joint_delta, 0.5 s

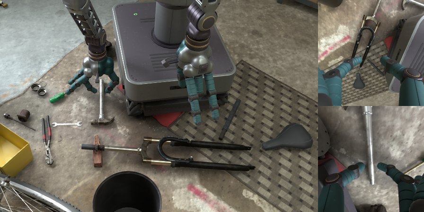R joints 55 115 -23 74 -16 -26 71, 112 -378 49, 0 1 -100, -15 -99 -1, 41, tips 0 -36 232, 37 163 207, 0 33 234, -37 159 211. L joints -29 89 -16 99 132 -2 -95, 501 -58 412, 0 0 -100, -98 -17 0, 60, tips 0 46 232, 37 -164 206, 0 -43 234, -37 -164 207. Torso joints 16. Camera 1372 -420 1402, -62 18 -76, 20 98 7

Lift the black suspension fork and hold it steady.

R457433500618509457505504t500498500i500500500m500502500r500507493 L500500500500500500500501t500500500i500500501m500500500r500501500
